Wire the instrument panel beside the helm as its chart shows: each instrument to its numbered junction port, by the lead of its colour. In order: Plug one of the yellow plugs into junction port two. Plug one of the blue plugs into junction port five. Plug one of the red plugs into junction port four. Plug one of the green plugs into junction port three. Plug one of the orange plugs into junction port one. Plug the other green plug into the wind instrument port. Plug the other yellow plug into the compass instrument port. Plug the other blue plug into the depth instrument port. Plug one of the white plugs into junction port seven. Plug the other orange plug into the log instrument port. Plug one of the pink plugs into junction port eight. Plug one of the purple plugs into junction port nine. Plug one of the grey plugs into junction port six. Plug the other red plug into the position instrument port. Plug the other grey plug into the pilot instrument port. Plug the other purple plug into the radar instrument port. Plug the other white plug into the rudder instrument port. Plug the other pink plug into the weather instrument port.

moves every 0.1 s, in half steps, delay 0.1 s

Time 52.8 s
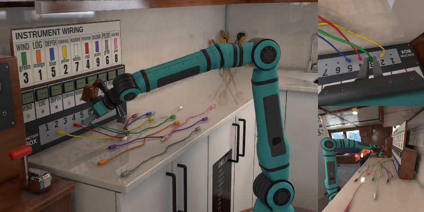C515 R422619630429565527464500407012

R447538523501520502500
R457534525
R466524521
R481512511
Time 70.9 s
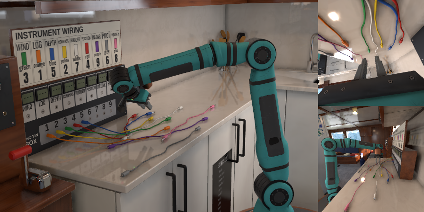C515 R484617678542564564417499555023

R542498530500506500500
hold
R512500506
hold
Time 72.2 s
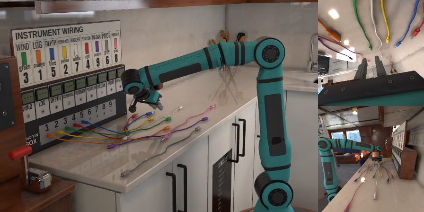C515 R496622691545564562419500558023

R546554560
R536554546500500500500
R525550531
R516542515
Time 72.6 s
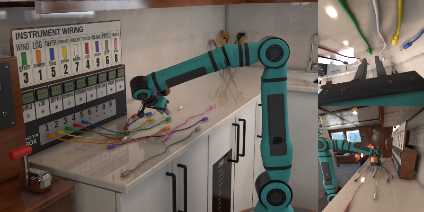C515 R503631702545564562419500559023

R511530509
R507518503
hold
hold
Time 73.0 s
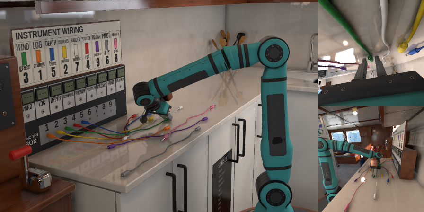C515 R505638704545564562419500559023

R500500497500500500477
hold
hold
hold
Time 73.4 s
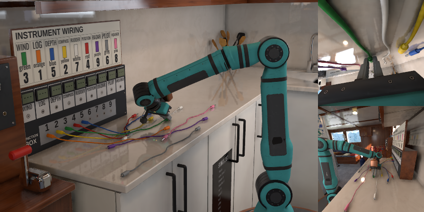C515 R505638704545564562419500559013

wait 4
R502498499
hold
hold
hold
R499486496
R495472489
R485454479
R473444466500498500500
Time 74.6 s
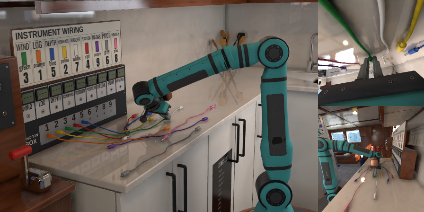C515 R505636704545564562419500559012

R455442448500494500500
R438448431500488500500
R425458418500482500500
R418468411500474500500
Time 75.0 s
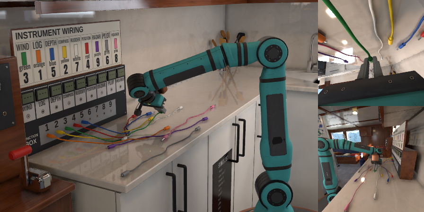C515 R498626696543564563417500556012

R415472407500466500500
R415476406500460500500
R414476407501456502500
R416474408501454502500
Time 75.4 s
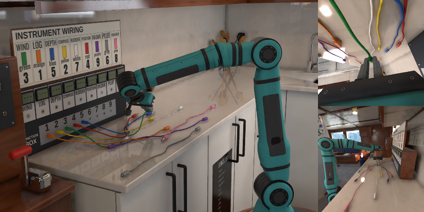C515 R482621680531564570408501540012

R416476409499452503500
R416474409498452501500
R416476409500452500500
R415474408500454500500
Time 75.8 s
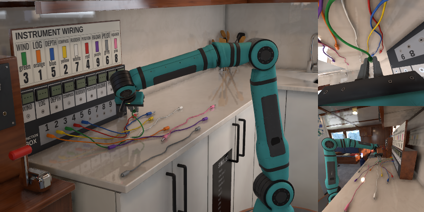C515 R467616665510564576401500513012

R414476409500454502500
R415474409500454502500
R415474409500452502500
R416476407500452502500
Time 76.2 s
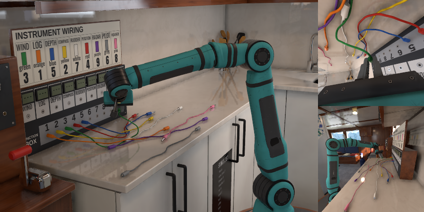C515 R452611649489564576401500486012

R416476408500452502500
R416474409499452502500
R415476408500452500500
R414474408499452502500
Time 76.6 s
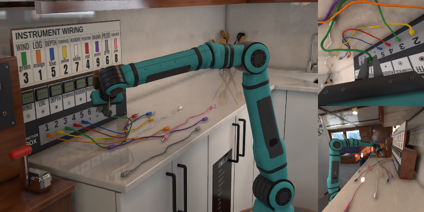C515 R437607633468564570409500458012

R415474406499452502500
R415476406499454502500
R416476408499454502500
R415476406499456502500
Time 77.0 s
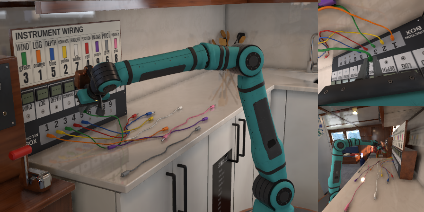C515 R422602617450564558424500435012

R414474405499458501500
R413476406499466501500
R410484418501474502500
R408496436501482502500
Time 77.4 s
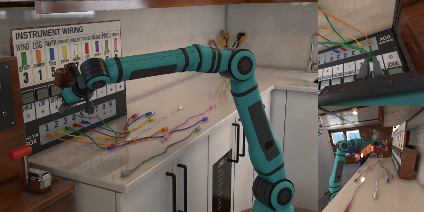C515 R406598600438565544442500419012

R415512470501488502500
R429526500
R450526518
R466516520
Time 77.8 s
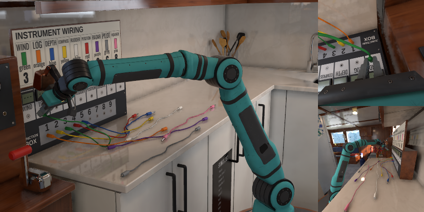C515 R391599593434564539449501414012

R484508512
hold
R502500499
hold
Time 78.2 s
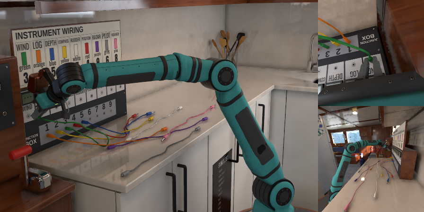C515 R386601596434564539449500414012

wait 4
R506500499
hold
hold
hold
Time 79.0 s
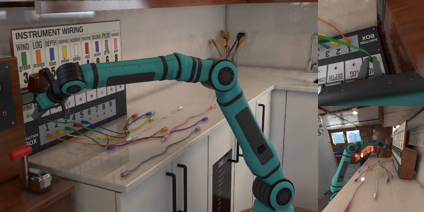C515 R386602596434564539449500414012

hold
R500502500
R497504502500498500500
R493504504
R493502504
R493500504
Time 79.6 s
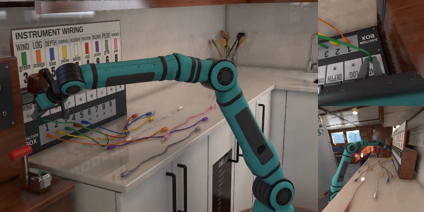C515 R385602596434564539450500413012

R491500505
R491500505
R491500505
R491500505
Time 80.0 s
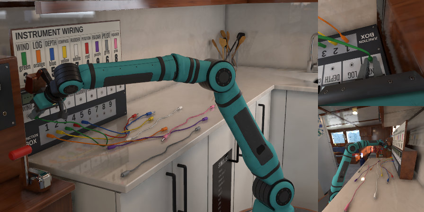C515 R383602597434564538450500413012

R491500505
R491500505
R490500506
hold
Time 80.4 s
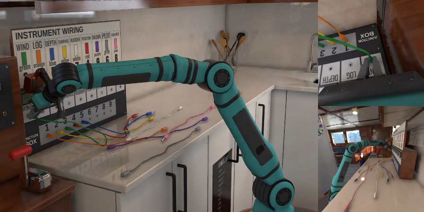C515 R381602598434565538450500413012

hold
R498500501
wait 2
R502500499
R503500498499500503514
R503500498499500503511
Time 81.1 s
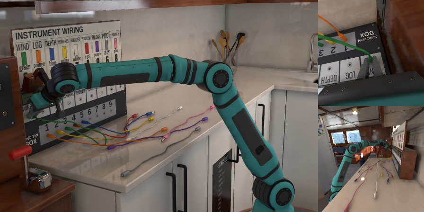C515 R380602599434565538450500413012

hold
hold
hold
hold
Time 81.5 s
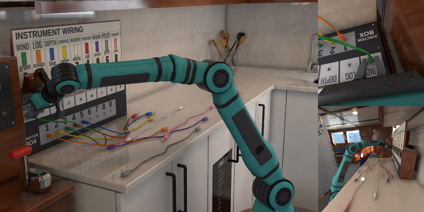C515 R380602599433564538450499413023

hold
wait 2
R515490494
R528480488
R549464488
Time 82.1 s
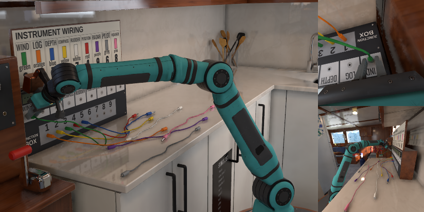C515 R381602598433564538450499413023

R565458493502502499500
R585460515502508499500
R598468541500516500500
R601482568500528500500
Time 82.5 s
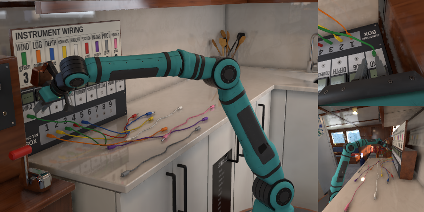C515 R390595598434564539449500414023

R594492582500538500500
R586502586501544497500
R583506587500548497500
R582504585501548499500
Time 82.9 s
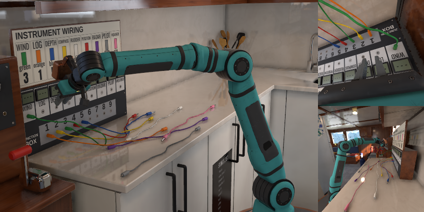C515 R407593611442564551433499426023

R583506584501548499500
R582506582500548500500
R583508583500550500500
R580514583501550498500
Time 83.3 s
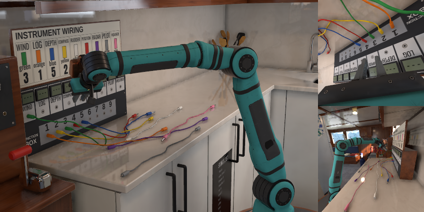C515 R420594626459564565415499447023

R579520582501550498500
R579526580501548498500
R580530581501548498500
R580534580501548498500
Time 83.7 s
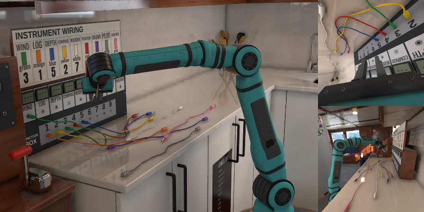C515 R434597641479564574404499474023

R578536579500550498500
R579536578500550498500
R578536578500550498500
R578536578500548498500
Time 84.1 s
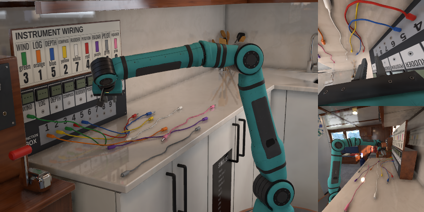C515 R447603655502564577400500502023

R580536579500548500500
R581536582500544500500
R581536581500538500500
R572534576499526498500
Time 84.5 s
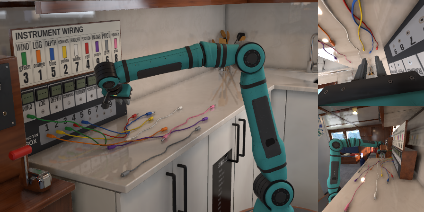C515 R461610669523564573405500530023

R563530564499518498500
R549522549
R535514535
R520508519
